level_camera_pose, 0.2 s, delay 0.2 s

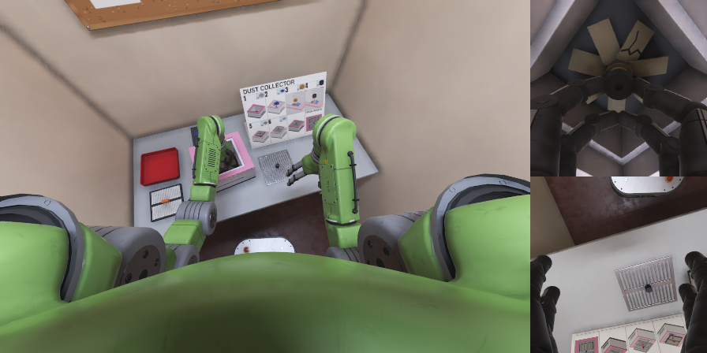R 160 587 262, 0 100 0, -100 0 -5, 126, tips 18 -74 147, 18 74 147, -18 74 147, -18 -74 147. L -188 743 409, 0 100 0, 42 0 91, 21, tips 18 18 146, 18 -19 146, -18 -6 141, -18 6 141. Base. Camera 1619, 0 91 41, 100 0 0
R540647315500600500400500495126t500500500i500500500m500500500r500500500 L453686352500600500542500591021t500500500i500500500m500500500r500500500 B500500500

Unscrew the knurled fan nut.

L453686356500600500450500587007t500482493i500527488m500511494r500489494
